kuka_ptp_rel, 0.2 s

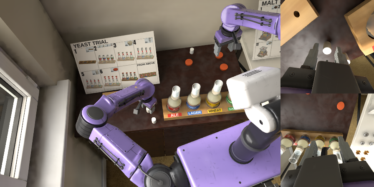R joints 158 3 7 101 12 -68 27, 500 -220 285, 0 0 -100, 0 -100 0, 57. L joints 106 35 47 103 -66 -64 19, 474 167 38, 0 0 -100, -87 -50 0, 44. Torso joints 747. Base. Camera -49 258 1193, 47 -6 -88, -33 -94 -11

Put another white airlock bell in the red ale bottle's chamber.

R: PTP_REL {A1 0.22, A2 0.03, A3 0.01, A4 -0.08, A5 0.12, A6 -0.36, A7 0.10}
L: PTP_REL {A1 0.12, A2 0.23, A3 0.29, A4 0.24, A5 0.11, A6 -0.45, A7 0.20}
L: GRIP(4.1)
SET_torso({t1 -2.0})
